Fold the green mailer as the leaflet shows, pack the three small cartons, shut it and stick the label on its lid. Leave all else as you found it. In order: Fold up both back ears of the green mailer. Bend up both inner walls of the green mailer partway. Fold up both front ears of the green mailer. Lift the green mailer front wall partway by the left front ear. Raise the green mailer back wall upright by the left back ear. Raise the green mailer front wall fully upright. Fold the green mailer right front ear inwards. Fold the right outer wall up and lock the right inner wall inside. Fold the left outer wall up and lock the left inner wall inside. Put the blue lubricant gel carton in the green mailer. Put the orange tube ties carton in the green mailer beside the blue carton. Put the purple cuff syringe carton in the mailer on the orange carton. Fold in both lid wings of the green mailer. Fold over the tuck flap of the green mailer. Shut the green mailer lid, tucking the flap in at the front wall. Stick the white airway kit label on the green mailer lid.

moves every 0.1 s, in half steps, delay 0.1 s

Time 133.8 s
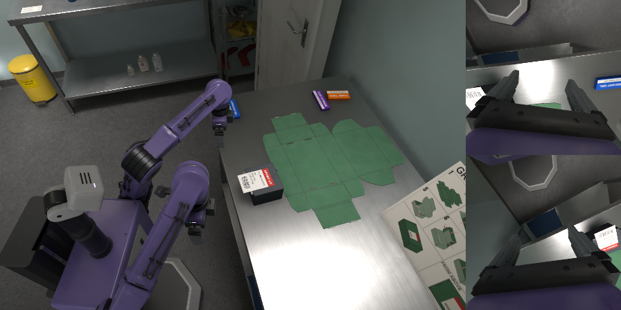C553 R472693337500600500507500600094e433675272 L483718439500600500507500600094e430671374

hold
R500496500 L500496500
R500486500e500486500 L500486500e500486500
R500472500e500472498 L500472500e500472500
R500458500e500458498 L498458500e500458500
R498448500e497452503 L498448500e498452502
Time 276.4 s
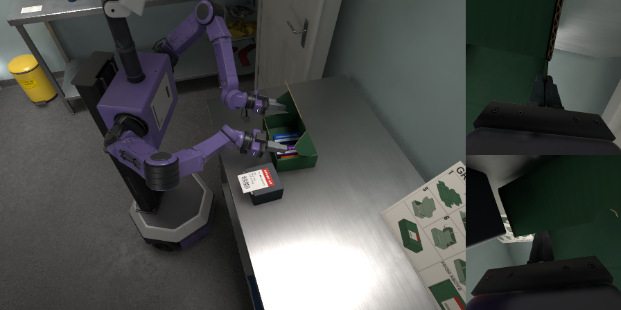C553 R542721423597523491511496599000e446672367 L547717476598520499500504600007e473649535

hold
hold
hold
hold
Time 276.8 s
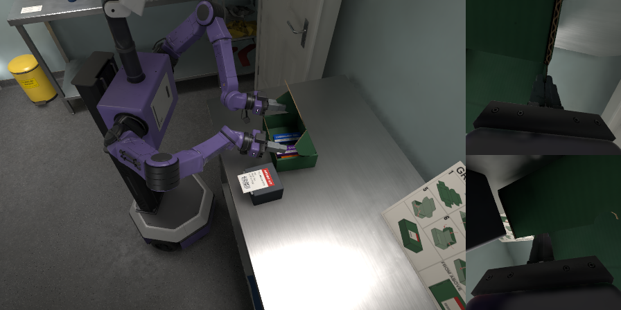C553 R542721423597522491511496599000e446672366 L547717476598519499500504600006e473649534

R507502495
R509504496
hold
R507504497
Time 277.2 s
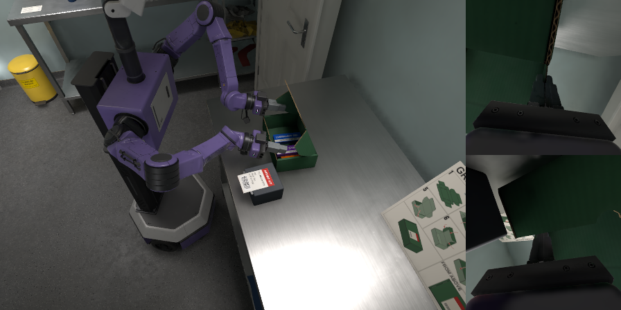C553 R543721423597522491511496599000e446672366 L547717476598520499500504600006e473649534

hold
hold
R487476501493484513540 L498520500511498505540
R471452502488468524540 L502504502519496504540
R470444489486458534540 L507472504521504509529
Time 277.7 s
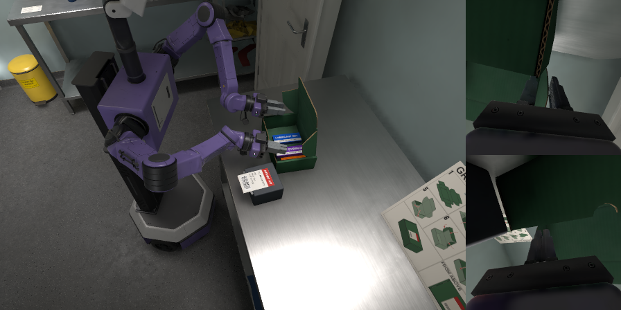C553 R542719423596527495506499600019e445671366 L546720476598522501499500600042e473650533

R479458477486456536522 L496474507515514522500
R497476469488460534500 L493482513511522533500
R509492469489464532500 L499488514508524537500
R518494465490470526500e478414561 L503490513507524534500
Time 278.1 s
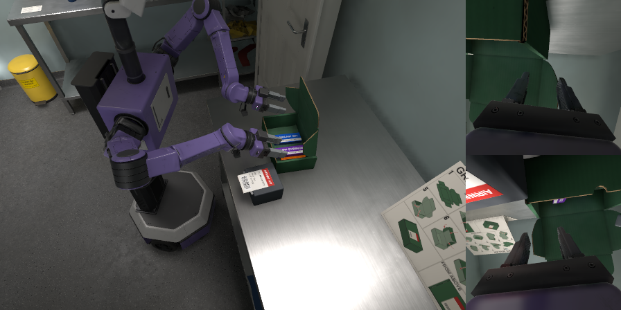C553 R538713418587547516479505598056e429660361 L546715478593535495509491599056e469646540

R521488464491476521500e492476517 L502490509505522530500
R516486467492480517500e503538470 L500490508507518524500
R509496471494480519500 L501492506505516522500
R509502471494478519500 L503492507506516520500
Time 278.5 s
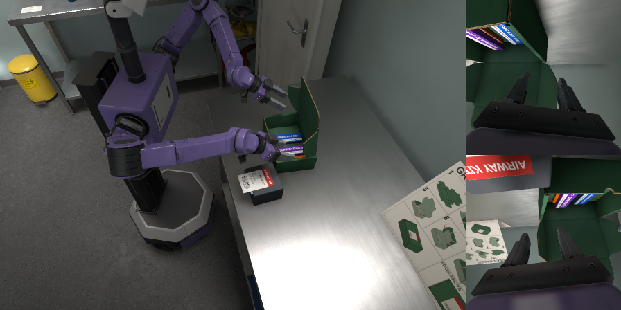C553 R542711413576559525464507593056e427654365 L546714480584552485523490597056e466644551

R532508479492468517500 L504492511507520524500
R555512486491458514500 L506490518508524527500
R551514491494464509500 L507492516507526524500
R530510496497478503500 L508494510505524515500
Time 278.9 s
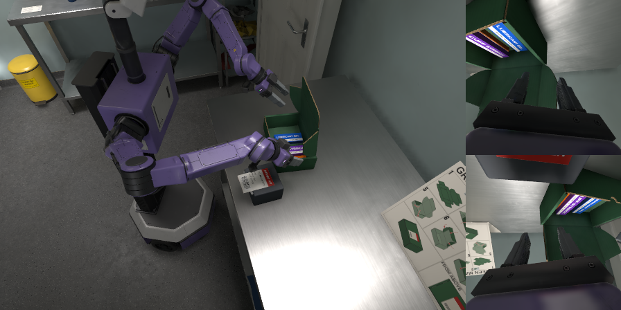C553 R548712408563569536445507583056e433666360 L547712482573565478537490592056e464644558

L505498505503516507500
hold
hold
hold
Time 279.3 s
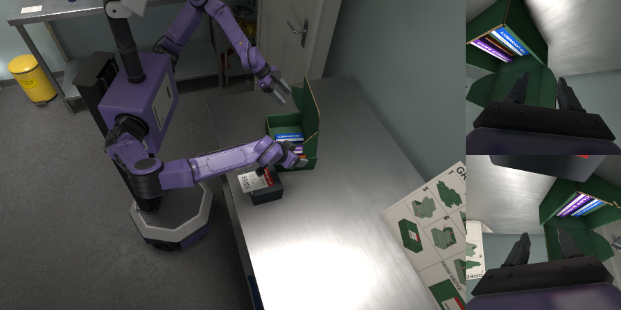C553 R550713408560569540440507579056e438670361 L548711483567569472546491589056e464647563

L502502500
hold
hold
R498498502
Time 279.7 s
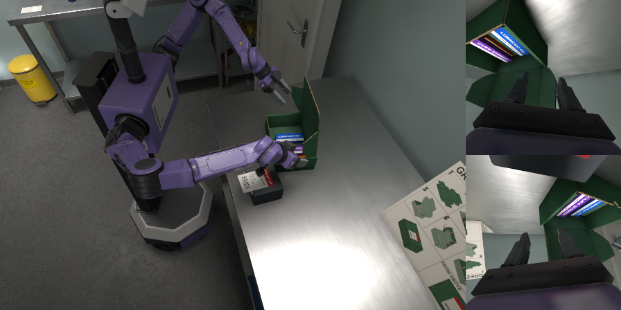C553 R551713408560569540440507580056e437670361 L548711483567569472546491589056e464647563

R496498501 L498498500
R493498503
hold
hold
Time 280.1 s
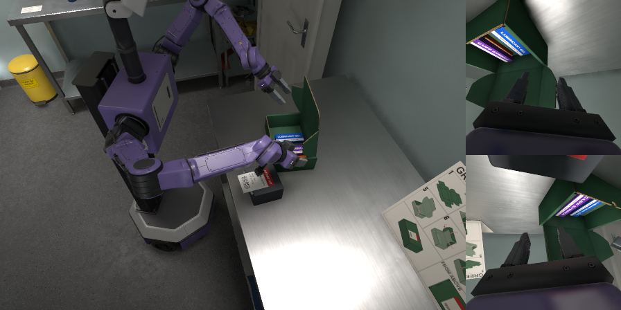C553 R550712408560569540440507580056e437670360 L548711483567569472545491589056e464647563

hold
hold
R512498511500508500500 L506500518503524503500e508534547
R522496521500512500500 L511500531505544505500e513564577
R530494529500512500500 L522500528503548503500
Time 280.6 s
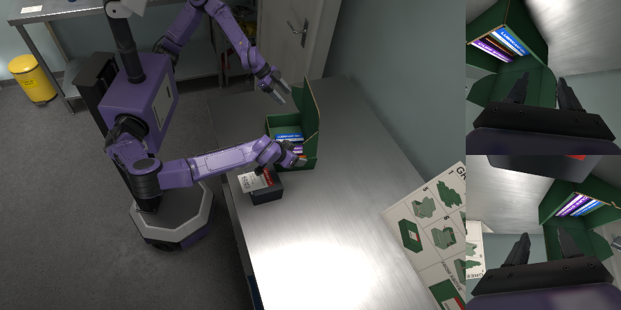C553 R550712408561569539441507580056e437669361 L548711483566569471549490587056e465648565

R532494530 L530500511502538500500
R532494522 L533496491504528499500
R530496513 L529494482504524501500
R521496509 L520496486502516500500
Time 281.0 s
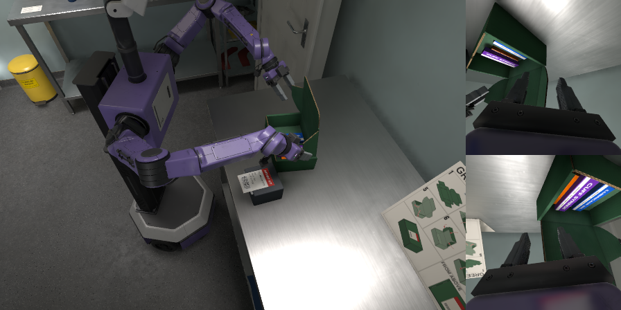C553 R556711414563569536445507583056e442667366 L553711487555571456570490571056e469659573

L509498496
hold
hold
hold
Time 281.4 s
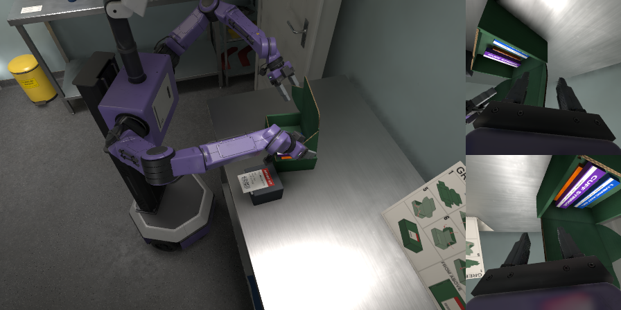C553 R559711415563569536445507583056e445667368 L555711485552572453574489566056e471662573

hold
hold
hold
R500500500 L502500500
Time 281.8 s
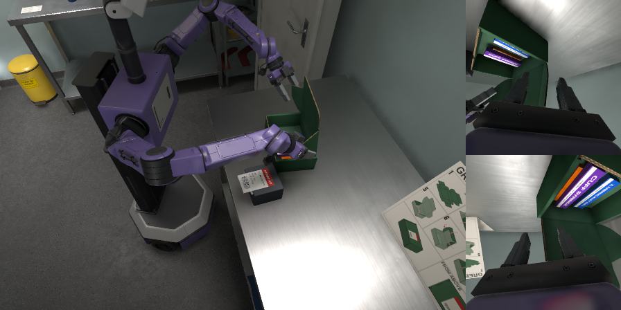C553 R558711415563569536445507583056e445667368 L555710485552572453574489566056e471662573

hold
R500502498
hold
hold
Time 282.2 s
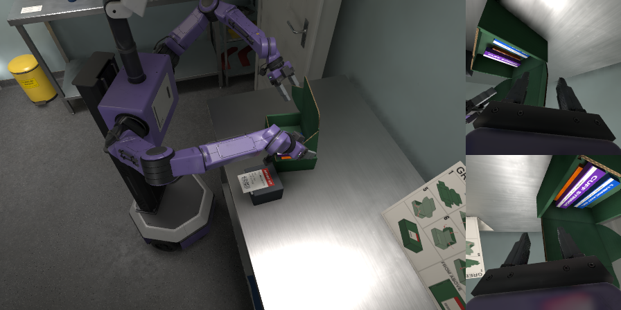C553 R558711415563569536445507583056e445667368 L555711485552572453574489566056e471662573

hold
R500500500500500500460 L500500500502502500460
R500500500500502500460 L500500500502504498460
R500500502500504498460 L502500500500506498465
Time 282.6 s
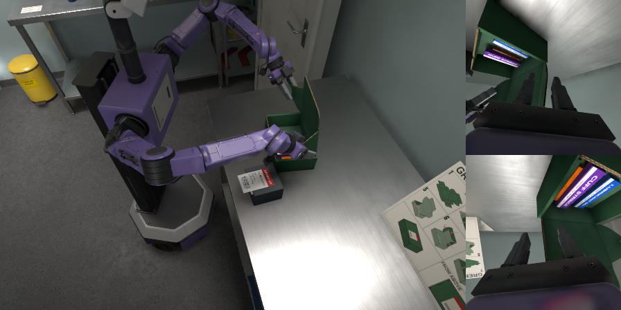C553 R558711415563569536445507583041e445667368 L555711485551572453575489565020e471662572

R500500502500506498474 L502500502500506498500
hold
R499500504500506500500 L502500502
R498500510502516500500 L508500502498490500500
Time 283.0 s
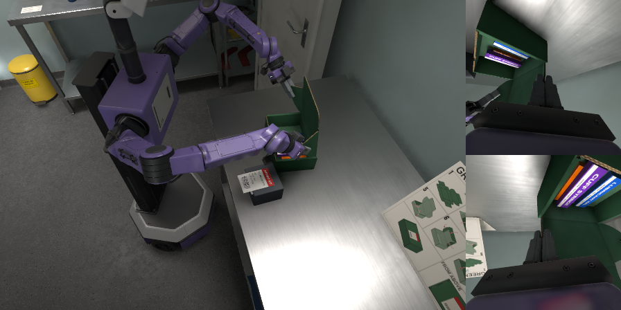C553 R559711415565568534448507585006e444666369 L556711485551572452577488563006e472663573

R496500518502526500500 L512502503494478499500
R494502525504532501500 L512502503494468499500
R492502527504532501500e496438554 L512502503494466499500e492466472
R490500526504534501500e495438565 L510502500494466501500
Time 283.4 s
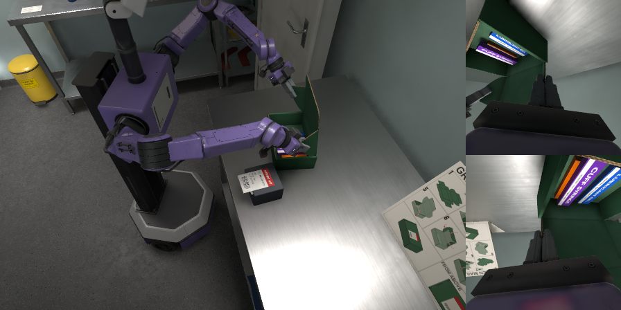C553 R558711418569568524463505593006e443658374 L557711485557570458567490574006e471659571

R490500524504534501500e493438576 L509502498492466500500
R488500524504534499500e492438588 L505502495492464500500
R484500525504532499500e490442596 L503502495494464501500
R482500525504534501500e489450602 L501502494494464501500
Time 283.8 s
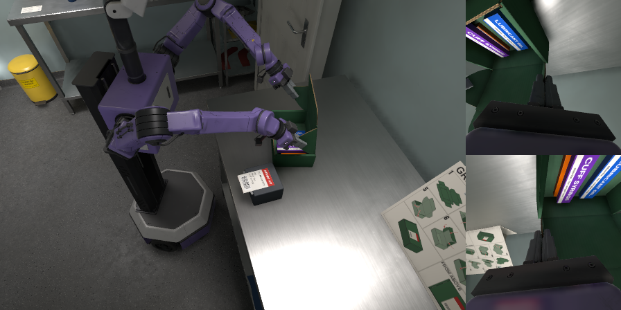C553 R556711422573567510484503599006e442647388 L559711485566568468549494587006e469653565

R481500522504534501500e487458604 L500502492494464501500
R481500522504534499500e485468603 L496500491494466501500
R478500524504534499500 L496500491494466501500
R476500523502534498500 L492500490494464501500
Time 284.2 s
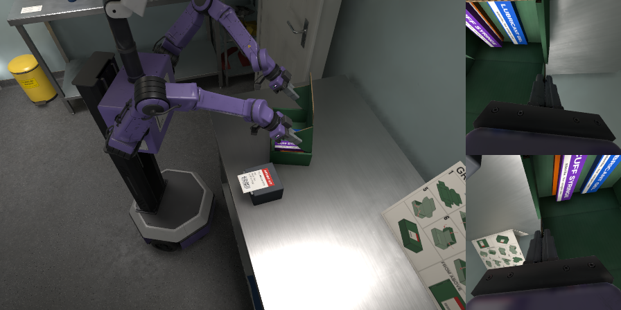C553 R553711426574567495506501600006e440638406 L559711484571567481528497596006e467647555

R475500521502532498500 L492500490494466501500
R483500512502522498500 L494500492496478501500
hold
R498500502
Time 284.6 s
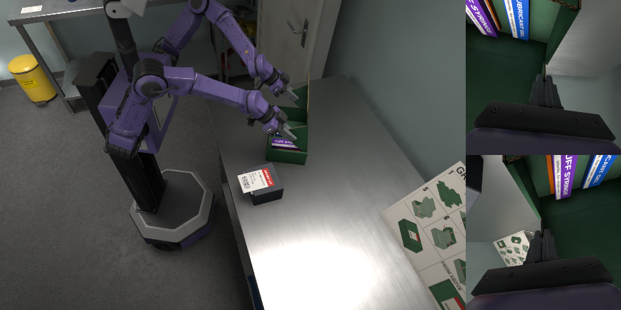C553 R549711429572567483523499597006e437636422 L558711482574567492510501599006e466643545

L500500498500498500500
hold
hold
hold
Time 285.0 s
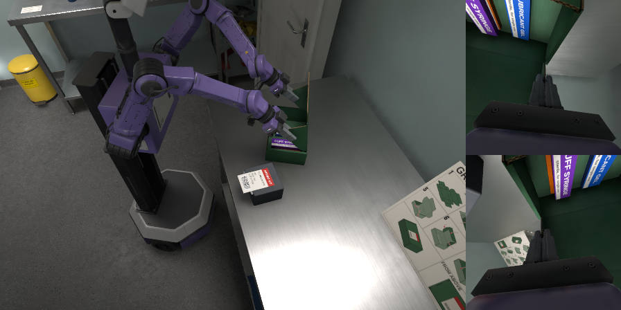C553 R549711429572567483524499597006e436636422 L558711482574567492509501600006e466643544

hold
hold
R500498502
R499498504
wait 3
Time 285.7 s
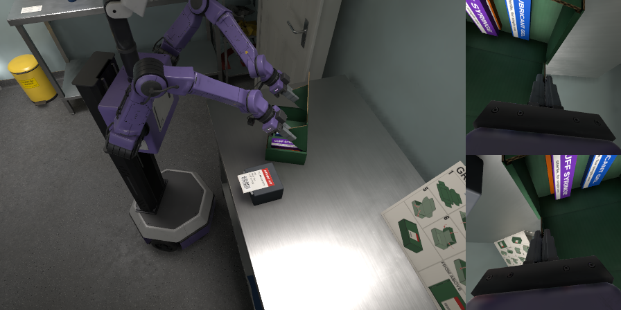C553 R549711430572567483524499597006e436636423 L558711482574567492509501600006e466643544

hold
Re505500479
Re512504449
Re517510424
Re523518409
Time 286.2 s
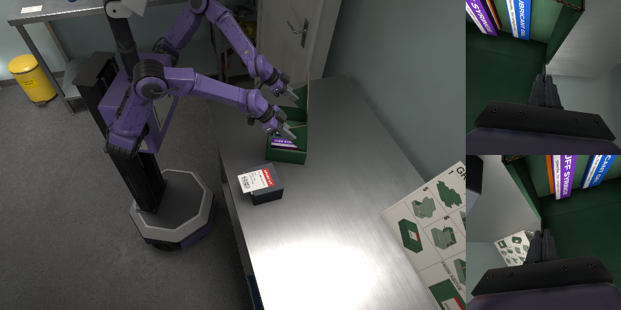C553 R549711430572567483524499597006e437636419 L558711482574567492509501600006e466643544

R500500500e526528403
Re529538402
R500500502502498502500e531548402
Re532558407
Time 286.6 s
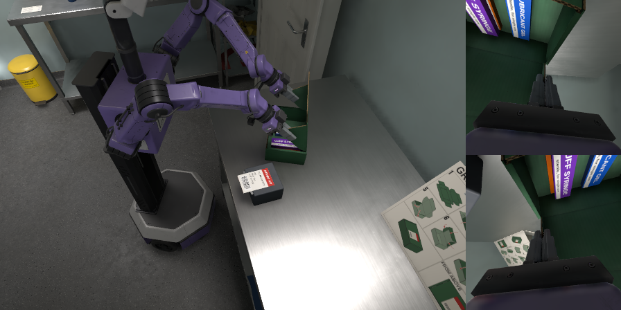C553 R549711430573566483524499597006e442640403 L558712482573567492509501600006e466643544

Re532566413
Re532574421 L500500500
Re532580431
R498502500500500498500e527580443 L500502502499500496500
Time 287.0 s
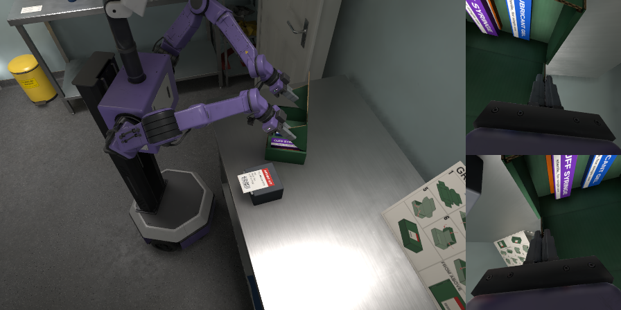C553 R549711430572567483523499597006e447652387 L558711482573568492509501600006e466643544

R493508503497502487500e515556460 L495510503497500485500
R485516505496502474500 L488518506496500472500
R480522508495502466500 L482524508493500466500e486486482
R480524508494500464500 L480526508493500466500
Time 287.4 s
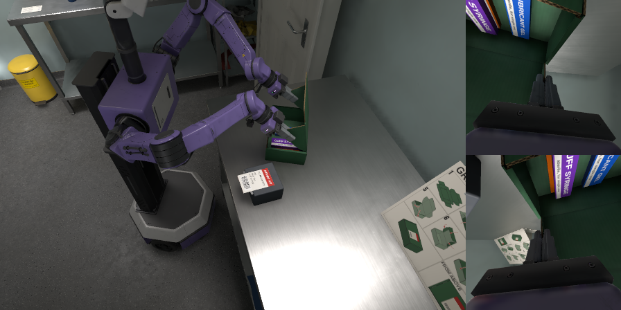C553 R548713430577561481525499597006e451662379 L557713482579561491510502600006e464641543

R482524506494500464500 L485526505494498464500
R487526505492500461500 L487528503494498464500
R487526503492500461500 L489528502494500464500
R489526502493498466500e520532501 L490526500493500466500e544542504
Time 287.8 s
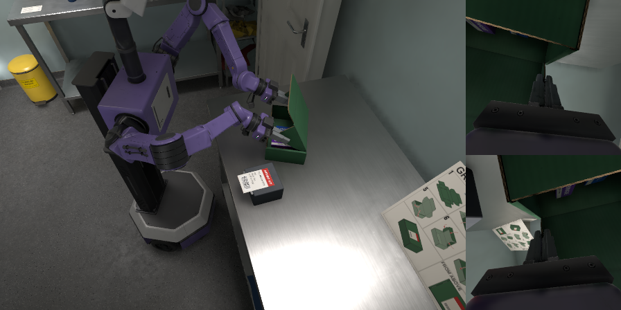C553 R544717431589540479524497597006e451664378 L554717483591540489510504599006e465642542

R491516502497498477500 L492518500495500476500
hold
hold
hold
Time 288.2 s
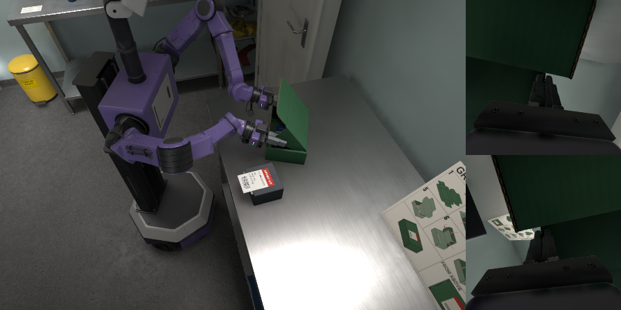C553 R543720431595524479523495597006e454668378 L552721483596525488511505599006e471648542

hold
R498498502500500500540
R487496501500500500540
R454480494498500500521
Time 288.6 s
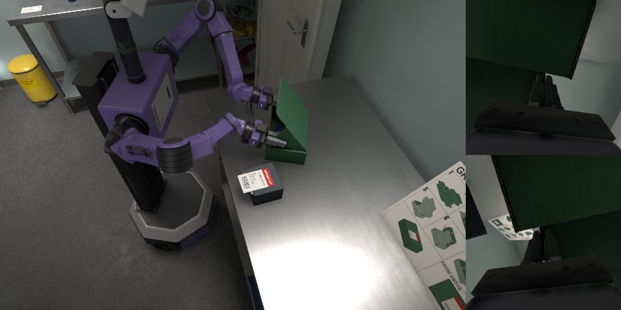C553 R543720431595524479523495597027e454668378 L552721483596525488511505599006e471648542

R422462482497496503500
R411440478493486513500 L500500500
R419424477486472524500
R439412482477456536500
